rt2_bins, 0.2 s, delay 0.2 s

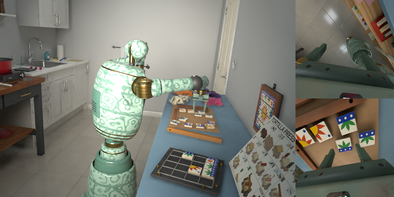R 615 -107 54, 0 0 -100, 77 -64 0, 66. L 320 340 166, 0 0 -100, 0 -100 0, 110. Base. Camera -489 -1419 569, 44 86 -26, 90 -44 7

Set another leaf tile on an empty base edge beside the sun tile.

0 128 129 118 129 127 128 102 128 128 128 128 128 128 0 128 128 128
